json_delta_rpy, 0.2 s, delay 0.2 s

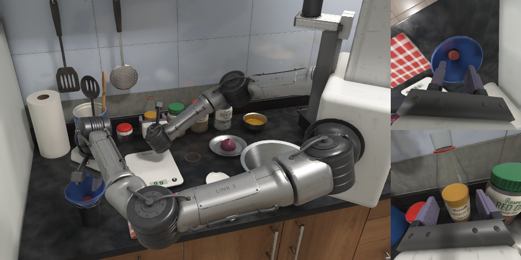R 714 -152 88, 62 -78 -11, -78 -62 0, 78. L 639 313 158, 19 10 -98, 97 12 20, 40. Base. Camera 26 929 849, 36 -77 -54, -90 -43 1

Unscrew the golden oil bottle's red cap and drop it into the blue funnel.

{"right": {"position": {"x": -11.6, "y": 15.1, "z": 10.7}}, "left": {"position": {"x": -18.1, "y": -9.1, "z": 30.0}, "grip": 0.75}}
